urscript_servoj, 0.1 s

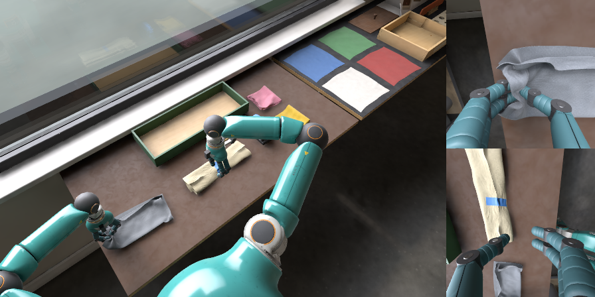R joints 112 99 -76 119 -75 88 46, 433 -328 161, 0 1 -100, -100 0 0, 36, tips 0 -27 146, 12 26 147, -12 26 147. L joints 113 54 -88 97 -87 77 -29, 523 113 31, -1 2 -100, -11 -99 -2, 0, tips 0 6 143, 12 -8 144, -12 -10 145. Torso joints 376. Base. Camera -88 33 1119, 48 -36 -80, -62 -78 -2
servoj([1.9610, 1.7231, -1.3313, 2.0803, -1.3022, 1.5294, 0.8037]) # right
rq_move(183) # right
set_thumb([0.000, -0.027, 0.146]) # right
set_index([0.012, 0.026, 0.147]) # right
set_middle([-0.012, 0.026, 0.147]) # right
servoj([1.9655, 0.9354, -1.5362, 1.6843, -1.5150, 1.3488, -0.5085]) # left
rq_move(255) # left
set_thumb([0.000, 0.006, 0.143]) # left
set_index([0.012, -0.008, 0.144]) # left
set_middle([-0.012, -0.010, 0.145]) # left
set_torso([0.376])
set_base([0.000, 0.000, 0.0000])

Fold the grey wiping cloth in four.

servoj([1.9821, 0.9377, -1.5201, 1.6839, -1.4933, 1.3663, -0.5127]) # left
set_thumb([0.000, -0.001, 0.139]) # left
set_index([0.012, -0.002, 0.142]) # left
set_middle([-0.012, -0.002, 0.142]) # left
